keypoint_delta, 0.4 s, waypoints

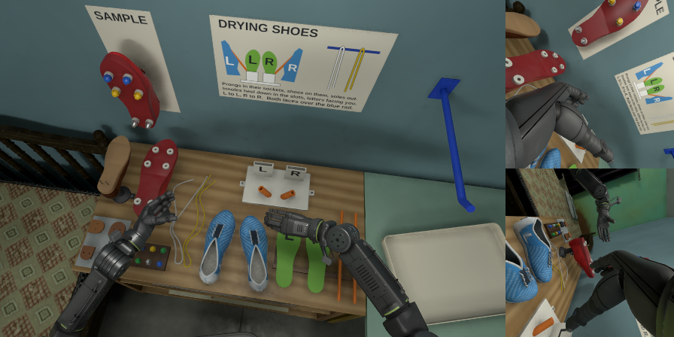R 94 930 313, -26 81 53, -96 -29 -3, 81, tips 13 -10 103, 18 89 104, 3 90 105, -11 90 102, -24 88 86. L -222 853 335, 92 -12 37, 31 -37 -88, 81, tips 13 10 103, 18 -89 104, 3 -89 105, -11 -90 102, -24 -88 86. Base. Camera 1953, 0 88 47, 100 -1 0

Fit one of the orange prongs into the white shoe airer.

R502500498500500500500500500r500500500 L504500498500500500500500500 B529405400
